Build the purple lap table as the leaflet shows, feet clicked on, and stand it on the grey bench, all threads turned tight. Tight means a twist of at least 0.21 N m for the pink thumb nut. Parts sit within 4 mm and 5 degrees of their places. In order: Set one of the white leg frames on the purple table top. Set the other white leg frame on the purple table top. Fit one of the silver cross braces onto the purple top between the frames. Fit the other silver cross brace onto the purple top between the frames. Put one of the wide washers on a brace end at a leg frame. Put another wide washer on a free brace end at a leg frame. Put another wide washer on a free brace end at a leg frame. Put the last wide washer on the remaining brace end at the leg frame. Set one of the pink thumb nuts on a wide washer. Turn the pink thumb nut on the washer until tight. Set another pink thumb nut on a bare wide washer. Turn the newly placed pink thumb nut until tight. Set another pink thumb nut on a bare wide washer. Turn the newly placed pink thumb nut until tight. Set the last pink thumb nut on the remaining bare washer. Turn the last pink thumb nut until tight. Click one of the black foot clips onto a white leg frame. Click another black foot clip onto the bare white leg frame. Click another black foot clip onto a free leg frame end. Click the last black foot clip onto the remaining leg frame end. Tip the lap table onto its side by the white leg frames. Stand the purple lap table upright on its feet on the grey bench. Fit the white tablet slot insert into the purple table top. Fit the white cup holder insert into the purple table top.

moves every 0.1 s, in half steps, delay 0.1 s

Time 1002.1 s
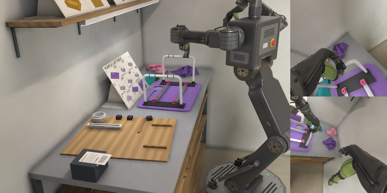C522 R647585778500600500430500571096t515488623i521606624m504606625r487607622l472604602e724583766 L571632777501600500469501405021t516471624i525435625m507435625r490457556l478458551e546578679

L501484492t500506500i500495500m500495500
L501476492t499509500i499492500m500492500r500501502l500501501
L501462494t499506501i499493500m500492500r500502506l501502505
L499450494i499497500m500497500r500502505l500502504
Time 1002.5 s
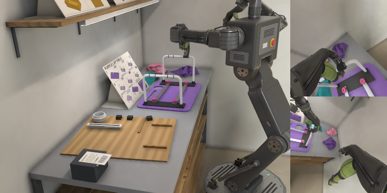C522 R647584778500600500430500571096t515488623i521606624m504606625r487607622l472604602e724583766 L570628776501600499469500405036t516478624i525428625m507428625r490458557l478459551e545576679

L490446481500496500500r500503505l501502506
L479452462500492500500r500502503e473462467
R498498496 L466468437500490500500r500501503l501500504
L456484416500486500500l500500502
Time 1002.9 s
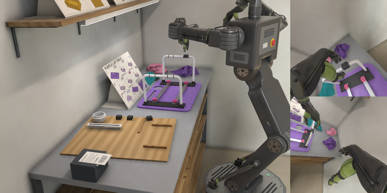C522 R647585778500600500430500571096t515488623i521606624m504606625r487607622l472604602e724583766 L567618771501600500472500404039t515480625i524426625m507426625r490461563l479461558e539569671

L450494407500484500500r500500502
L450498407500484500500r500499501e455486418
L452500409498482500500r500499501e462490414
L452502409498482500500r500499501e468494413
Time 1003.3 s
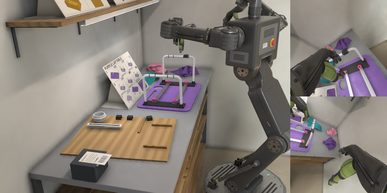C522 R647584778500600500430500571096t515488623i521606624m504606625r487607622l472604602e724583766 L556617751500600500485500401039t515480625i524426625m507426625r490460565l478461559e528566651

L452502409498484500500e474496413
L452504411498484500500e480498414
L457502422500486498500
L464502434500488500500
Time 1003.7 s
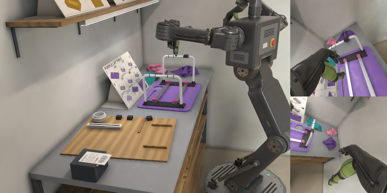C522 R647584778500600500430500571096t515488623i521606624m504606625r487607622l472604602e724583766 L546618732500600500498500400039t515480625i524426625m507426625r490460566l478461559e523566631

L475504449498486500500
L483506466498486500500
L497504492500492500500
L509502513
